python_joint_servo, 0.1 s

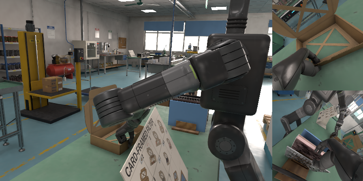R joints 89 115 -101 113 123 -82 -97, 168 -442 216, 0 -2 -100, 0 100 -2, 25, tips 15 27 124, 24 67 125, 6 67 125, -10 40 67, -22 39 59. L joints 63 24 -104 103 30 -67 97, 385 28 19, -17 -11 -98, -99 3 16, 0, tips 14 -40 124, 22 -50 124, 7 -51 123, -10 -43 56, -22 -41 51. Torso joints 387. Base. Camera 8 801 502, 40 -89 -23, -91 -41 4
right.servo_j([1.561, 2.002, -1.765, 1.978, 2.139, -1.435, -1.699])
right.gripper.move(0.025)
right.move_thumb(0.015, 0.027, 0.124)
right.move_index(0.024, 0.067, 0.125)
right.move_middle(0.006, 0.067, 0.125)
right.move_ring(-0.010, 0.040, 0.067)
right.move_little(-0.022, 0.039, 0.059)
left.servo_j([1.108, 0.426, -1.823, 1.791, 0.525, -1.172, 1.696])
left.gripper.move(0.000)
left.move_thumb(0.014, -0.040, 0.124)
left.move_index(0.022, -0.050, 0.124)
left.move_middle(0.007, -0.051, 0.123)
left.move_ring(-0.010, -0.043, 0.056)
left.move_little(-0.022, -0.041, 0.051)
torso.move(0.387)
base.move(0.000, 0.000, 0.000)

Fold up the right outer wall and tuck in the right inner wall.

right.servo_j([1.561, 1.997, -1.770, 1.964, 2.142, -1.436, -1.707])
right.move_ring(-0.010, 0.040, 0.066)
right.move_little(-0.021, 0.039, 0.059)
left.servo_j([1.107, 0.415, -1.823, 1.783, 0.529, -1.175, 1.695])
left.move_thumb(0.021, -0.076, 0.104)
left.move_index(0.019, -0.035, 0.116)
left.move_middle(0.004, -0.036, 0.114)
left.move_ring(-0.011, -0.043, 0.056)
left.move_little(-0.021, -0.041, 0.051)
base.move(0.000, -0.001, 0.000)
